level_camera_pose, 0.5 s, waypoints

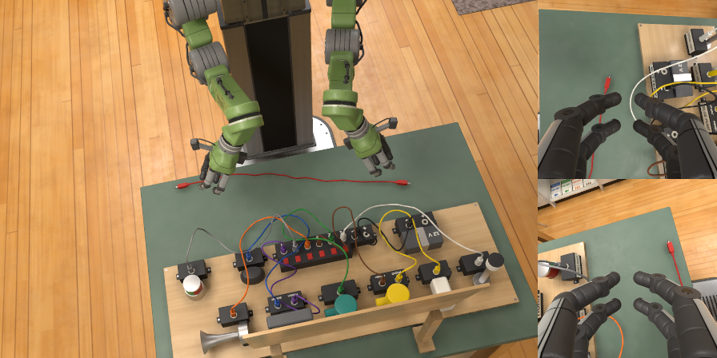R -257 1327 747, -46 87 -18, -4 18 98, 15, tips 18 -16 147, 18 15 146, -18 15 147, -18 -16 147. L 195 1328 784, 47 88 -13, 5 -17 -98, 14, tips 18 15 147, 18 -15 147, -18 -16 146, -18 15 147. Base. Camera 1496, -7 87 49, 100 8 0
R436832437454587482496518598015t500500500i500500500m500500500r500500500 L549832446547588487505483402014t500500500i500500500m500500500r500500500 B500500500

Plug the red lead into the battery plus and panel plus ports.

R427854463436572472461501592015t500500499 L546854457567571479471499404015m500500501
